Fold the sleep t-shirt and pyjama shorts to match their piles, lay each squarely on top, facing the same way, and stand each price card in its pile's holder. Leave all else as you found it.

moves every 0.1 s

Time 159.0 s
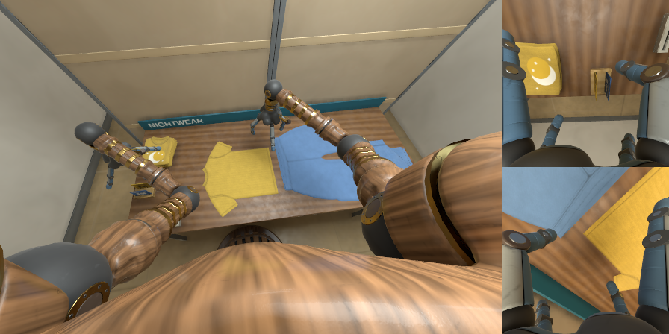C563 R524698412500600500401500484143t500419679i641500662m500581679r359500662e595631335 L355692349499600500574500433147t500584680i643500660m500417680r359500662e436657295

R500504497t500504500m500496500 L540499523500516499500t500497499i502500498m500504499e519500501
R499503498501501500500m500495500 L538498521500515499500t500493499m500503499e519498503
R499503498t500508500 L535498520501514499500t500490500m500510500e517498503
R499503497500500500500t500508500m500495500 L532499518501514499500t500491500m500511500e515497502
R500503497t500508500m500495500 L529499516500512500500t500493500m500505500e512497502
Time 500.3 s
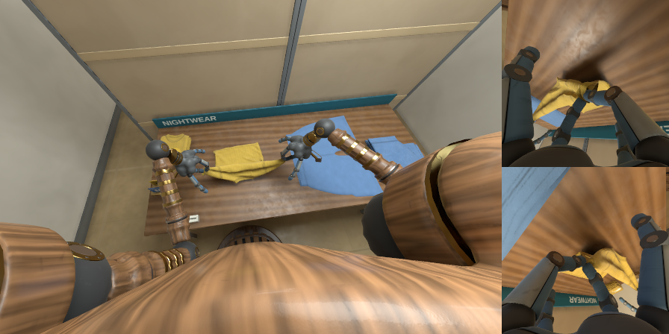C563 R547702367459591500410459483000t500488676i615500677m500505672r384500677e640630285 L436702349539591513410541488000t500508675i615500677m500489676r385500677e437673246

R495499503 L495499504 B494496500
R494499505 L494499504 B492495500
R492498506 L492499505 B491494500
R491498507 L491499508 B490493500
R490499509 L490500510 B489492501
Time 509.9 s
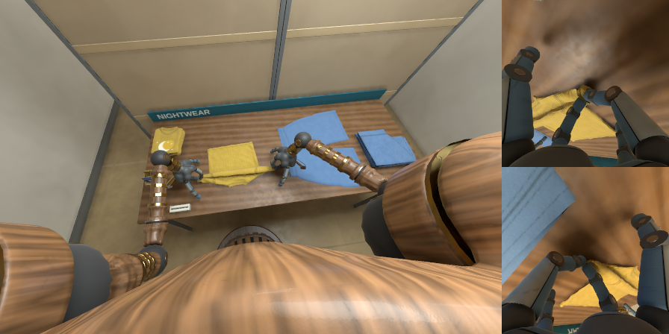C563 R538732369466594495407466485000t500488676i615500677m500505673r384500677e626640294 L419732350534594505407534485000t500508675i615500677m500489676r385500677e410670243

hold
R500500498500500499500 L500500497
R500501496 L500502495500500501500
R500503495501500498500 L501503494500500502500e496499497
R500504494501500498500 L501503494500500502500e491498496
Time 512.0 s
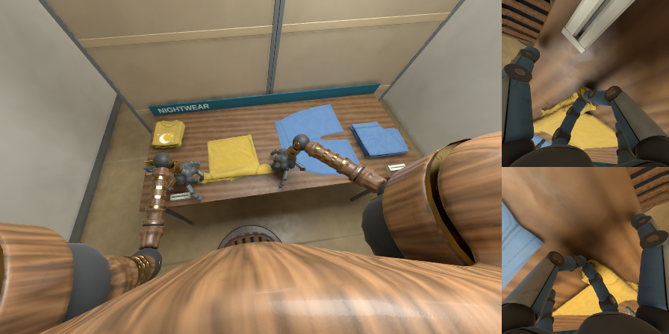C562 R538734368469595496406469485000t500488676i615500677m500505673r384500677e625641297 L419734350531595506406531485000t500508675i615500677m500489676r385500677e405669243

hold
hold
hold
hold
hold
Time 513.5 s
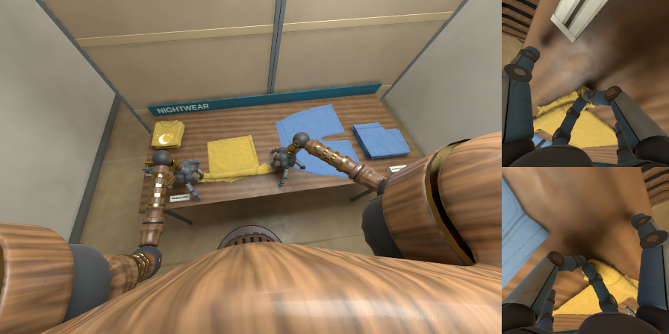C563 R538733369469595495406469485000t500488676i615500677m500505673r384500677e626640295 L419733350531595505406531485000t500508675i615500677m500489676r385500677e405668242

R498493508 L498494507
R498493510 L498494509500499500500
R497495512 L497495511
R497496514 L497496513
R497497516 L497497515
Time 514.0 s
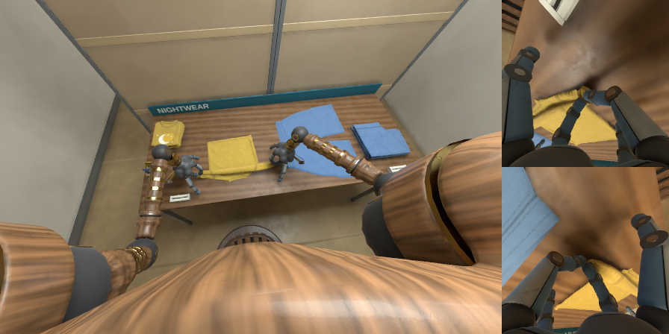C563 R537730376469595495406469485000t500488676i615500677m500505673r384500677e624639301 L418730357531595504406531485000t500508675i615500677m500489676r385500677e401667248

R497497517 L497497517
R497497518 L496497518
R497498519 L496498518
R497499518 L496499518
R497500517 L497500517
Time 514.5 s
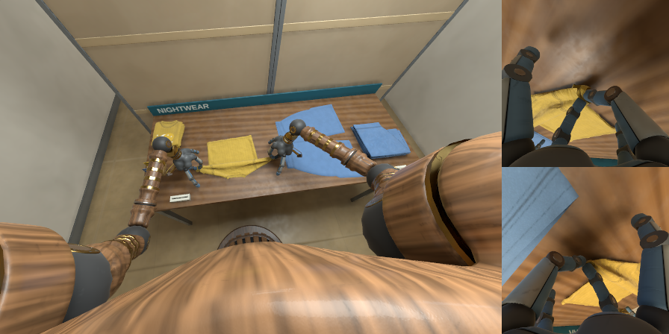C563 R535730386469595494406469485000t500488676i615500677m500505673r384500677e619638309 L417730367531595504406531485000t500508675i615500677m500489676r385500677e394662259

R497501516 L498502516
R497503514 L497503514
R498504513 L497504512
R498505510 L498504510
R498504509 L498504508
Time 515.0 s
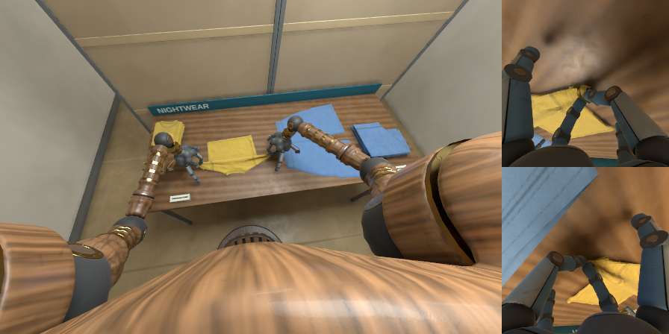C563 R534732394469595494406469485000t500488676i615500677m500505673r384500677e614637315 L416732375531595504406531485000t500508675i615500677m500489676r385500677e390658266

R499503507 L498504506
R499503505 L499504505
R499503503 L499503504
R499503502 L499502503
hold
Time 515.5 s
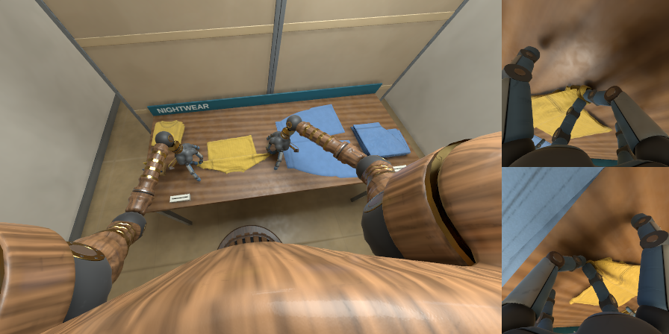C563 R533735397469595495406469485000t500488676i615500677m500505673r384500677e612637317 L415734378531595505406531485000t500508675i615500677m500489676r385500677e389657270

R500500500 L500500499
hold
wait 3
R501499499
L501499498
hold
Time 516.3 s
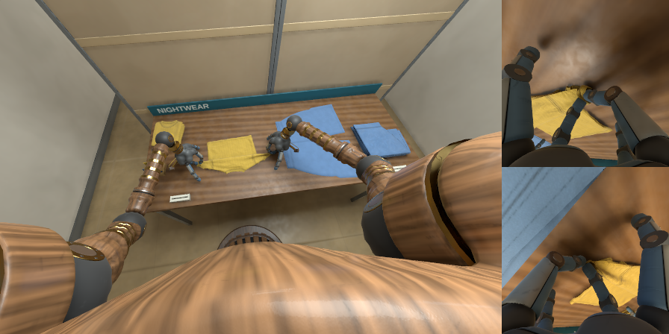C563 R534735397469595495406469485000t500488676i615500677m500505673r384500677e611637317 L415734377531595505406531485000t500508675i615500677m500489676r385500677e390657270

hold
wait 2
R501497498 L500497498
R501494497 L500495497
R500493497 L500493497
R500493496 L500493497500500499500
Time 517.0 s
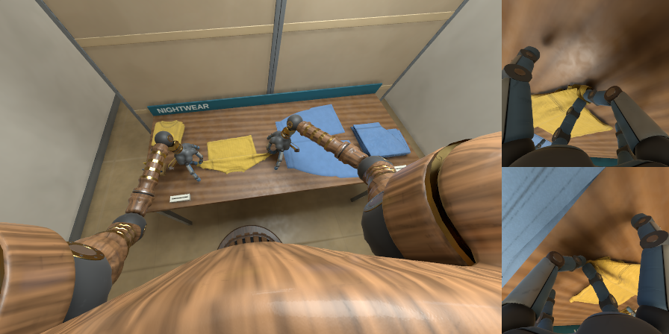C563 R534733396469595495406469485000t500488676i615500677m500505673r384500677e612637317 L415732377531595505406531485000t500508675i615500677m500489676r385500677e390657269

R500492496500499501500e503496502 L500493496
R500492496 L500492496
R501492496500500501500 L501491496500500499500
R501492495 L501491495
R501491494499500501500 L500491494500500499500
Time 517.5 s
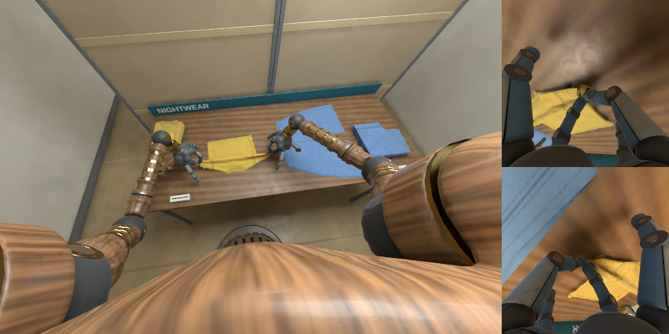C563 R534728394468595495407467485000t500488676i615500677m500505673r384500677e615636315 L416728375532594505407533484000t500508675i615500677m500489676r385500677e390658267

R500490493 L500490494
R500489493500500501500 L501490493500500499500
R501489492 L501490492
R501489491500500501500 L501489490501500499500
R501488490 L502488489
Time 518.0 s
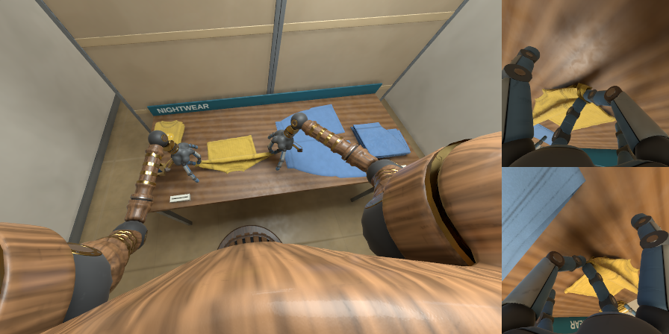C563 R535723390466594495407466485000t500488676i615500677m500505673r384500677e619636312 L416723371534594506407535485000t500508675i615500677m500489676r385500677e391660262

R502487488501500501500 L502488488501501499500
R502487487501500502500 L502488486
R502488485 L502488485501500499500
R502487483500500501500 L502487484e504504488
R503487482 L503487482500500499500e505504487
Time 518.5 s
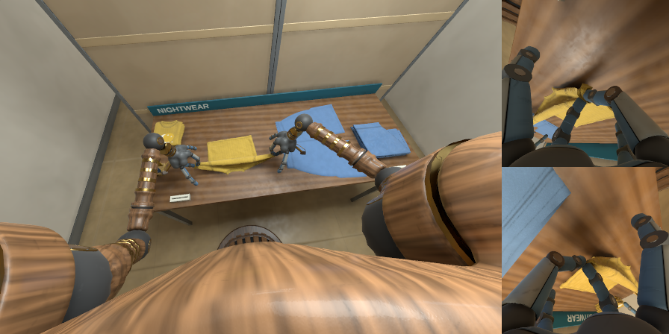C563 R536716383464593496408464485000t500488676i615500677m500505673r384500677e624636305 L418716364535593508408536486000t500508675i615500677m500489676r385500677e395663255

R503488481501500501500 L502488481501500499500e508506486
R503489480501499502500e511498486 L503490480e512507485
R503490480 L503491478500501499500
R504492480500500501500 L503493479500501499500
R503493480501500500500 L503494479501500500500e528510488
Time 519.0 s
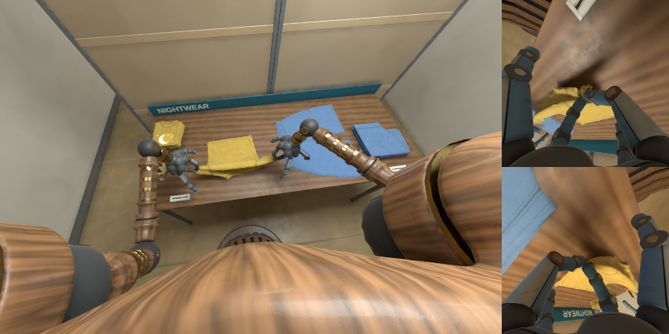C563 R537711372462593498409462484000t500488676i615500677m500505673r384500677e631636295 L419711353536593510408537487000t500508675i615500677m500489676r385500677e403668245

R503494480 L503494479e530509488
R503495480501500500500 L503495481500500500500e514504487
R502495482 L502496482500501500500e495499484
R501497485 L501498483500501500500e486497483
R500499490500499500500 L500501488e485496487
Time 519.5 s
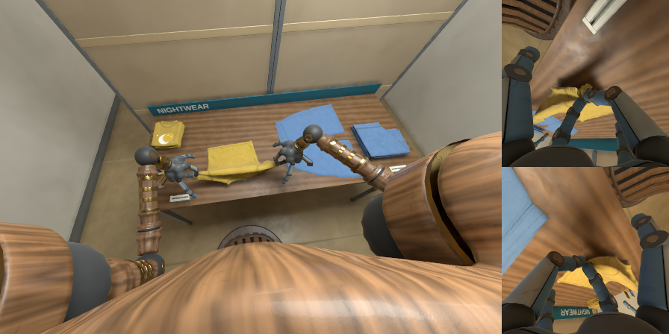C563 R539709364462593500409463483000t500488676i615500677m500505673r384500677e635635287 L420709345536593512408537487000t500508675i615500677m500489676r385500677e409669237

R500506494 L500507493e484496492
R500516497499500500500 L500516497e481494494
R500521500 L500521500499500500500e479493497
R499519503499500499500 L499519503499500500500e479492502
R499515506499500499500 L498515506499500500500e479492507
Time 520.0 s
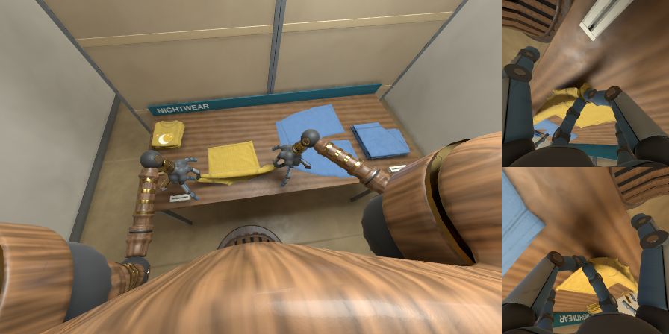C563 R539718364463593498409463483000t500488676i615500677m500505673r384500677e633638286 L421718345536593510408537487000t500508675i615500677m500489676r385500677e398666234

R498512511499500499500 L497512510499500500500e478492512
R497510513499500498500 L498511513499500501500e482493516
R497510512 L497510513499499501500
R498510511500501498500 L497509511499499501500
R499509509499501498500 L499509509499500502500
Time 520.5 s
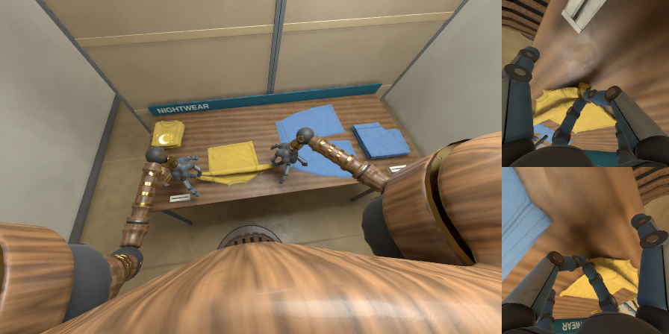C563 R538724370465594496408465484000t500488676i615500677m500505673r384500677e628639293 L420724351534594507407535486000t500508675i615500677m500489676r385500677e391663241

R499508507499500498500 L499509507499500502500
R499509505500500498500 L498509505
R498508503500500498500 L498508503499500501500
R499507502500500498500 L500508501499500502500
R499507501500500498500 L500507501500499503500
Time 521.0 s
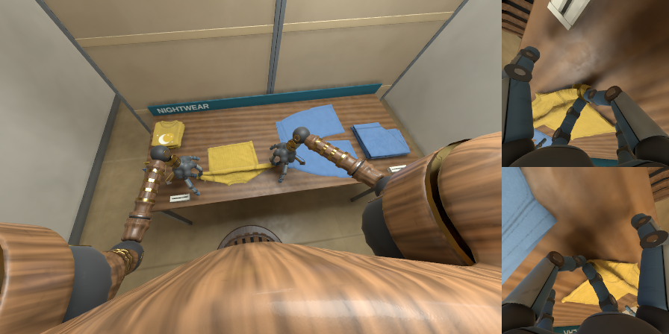C563 R537729373469595495406468485000t500488676i615500677m500505673r384500677e625640298 L419729354532595505406532485000t500508675i615500677m500489676r385500677e391663246

R500507500501500498500 L500507500
R500506500501500498500 L500506499500500502500
R499506499500500498500 L500506499500500502500
R499506499500500498500 L500506500500500502500
R500505499501500498500 L500506500
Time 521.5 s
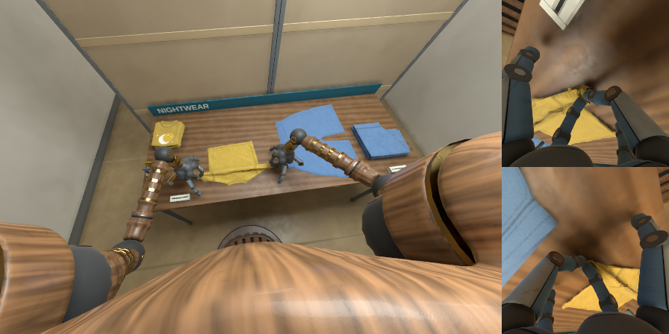C563 R537733374472596495405472484000t500488676i615500677m500505673r384500677e623641300 L419733354528596504405528484000t500508675i615500677m500489676r385500677e391663247

R500504499 L500504499500500501500
hold
hold
hold
R500500499500500499500 L500500499500500501500
R500500499500500498500 L500501499500500502500t500480485m500531475
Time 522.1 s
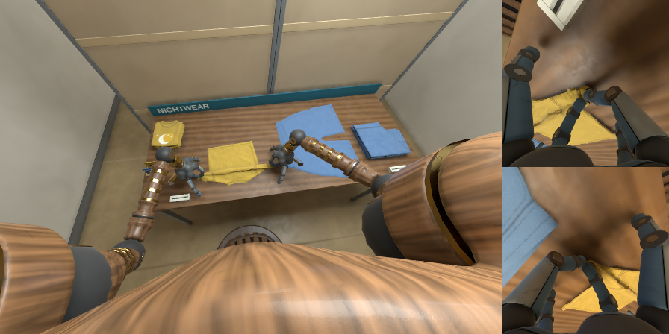C563 R537734374473596496405473484000t500488676i615500677m500505673r384500677e622641300 L419734354527596504405527484000t500508675i615500677m500489676r385500677e391663247

R500500500500500498500 L500501499500500502500t500481487m500529478
R500500499500500498500t500521486m500476481r501500500 L500500499500500502500t500484489m500526481
R500500499501500498500t500518489m500480485 L500500499500500502500t500489493m500520487
R499500499501500498500t500517489m500481486 L500500499499500502500t500490494m500517489
R499500499500500498500t500512493i508500497m500488492r492500496 L500500499499500502500t500494496i508500496m500512493r492500496
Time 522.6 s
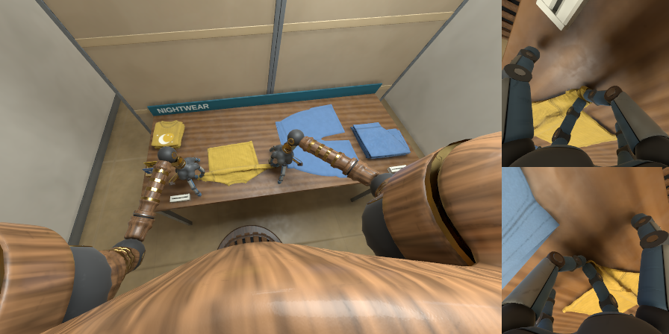C563 R537735374477597496404477484000t500488676i615500677m500506673r385500677e622641301 L419735354523597504404524484000t500509676i615500677m500489676r385500677e391663248

R500500499500500498500t500501499i520500489m500502501r480500489 L500500499500500502500t500503500i520500489m500501499r483500491
R500500499501500498500t500493502i524500486m500513505r475500486 L500500498500500502500t500510503i520500488m500492503r477500487
R500499499501500498500t500493502i522500485m500514506r479500486 L500499498500500502500i521500486r478500485
R500499499500500498500t500488502m500518505r486500489 L499499499500500502500t500512503i515500489m500487504r486500489
R500499499500500498500t500495501i507500494m500507502 L499499499500500502500t500504501i509500493m500495502r494500495
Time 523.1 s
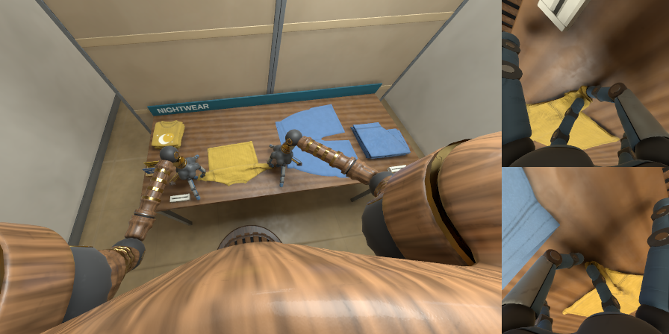C563 R537735374481598497403480484019t500480679i643500660m500519678r359500662e621640303 L419735354519598503403520484018t500519679i642500661m500481679r360500663e391663249

R501499499500500498500t500493500m500507500r497500497 L499500499500500502500t500507500i504500496m500492500r495500496
R501499499501500498500m500504500 Lt500505500
R500498499i501500499 L500498499500500501500r496500497
R500497499r497500497 L500497499
R501495499r497500497 L499496499i501500500
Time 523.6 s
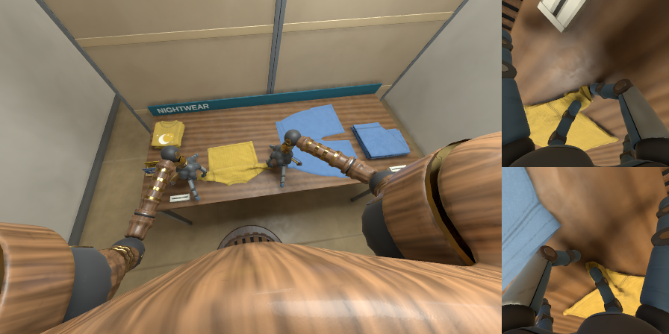C563 R538735374483599497403483484033t500474678i646500658m500526679r361500664e621640303 L418734354517599503403517484033t500527679i645500657m500474679r355500659e391662249

R500494499t500499500m500501500 L499494498t500501500m500499501
R500493500r495500496 L500493498
R501493500 L500493499m500499500
R501492499 L499492499
R500491499r495500496 L499491499
